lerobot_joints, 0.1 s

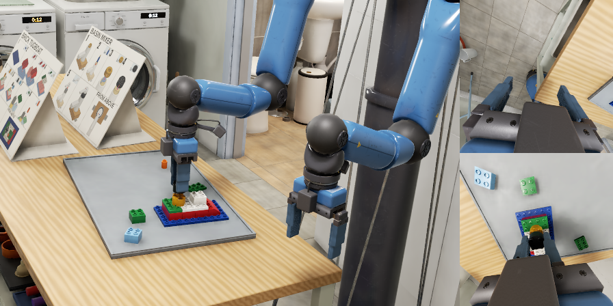R joints -5 9 99 0 -107 28, 485 -181 96, 0 0 -100, -40 -92 0, 30. L joints 2 11 101 0 -113 -2, 496 229 130, 0 0 -100, 0 -100 0, 94. Torso joints 769. Base. Camera 1514 974 808, -66 -65 -38, -71 70 7
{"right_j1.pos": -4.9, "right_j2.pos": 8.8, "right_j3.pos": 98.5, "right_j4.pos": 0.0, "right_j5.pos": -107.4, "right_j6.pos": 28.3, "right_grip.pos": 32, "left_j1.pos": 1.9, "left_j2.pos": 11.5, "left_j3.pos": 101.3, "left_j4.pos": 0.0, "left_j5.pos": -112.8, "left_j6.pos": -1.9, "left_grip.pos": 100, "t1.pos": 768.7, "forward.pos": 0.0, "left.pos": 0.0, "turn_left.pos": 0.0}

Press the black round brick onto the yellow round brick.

{"right_j1.pos": -4.9, "right_j2.pos": 8.8, "right_j3.pos": 98.0, "right_j4.pos": 0.1, "right_j5.pos": -106.9, "right_j6.pos": 28.3, "right_grip.pos": 21, "left_j1.pos": 1.9, "left_j2.pos": 11.5, "left_j3.pos": 101.3, "left_j4.pos": 0.0, "left_j5.pos": -112.8, "left_j6.pos": -1.9, "left_grip.pos": 100, "t1.pos": 768.8, "forward.pos": 0.1, "left.pos": 0.0, "turn_left.pos": 0.0}
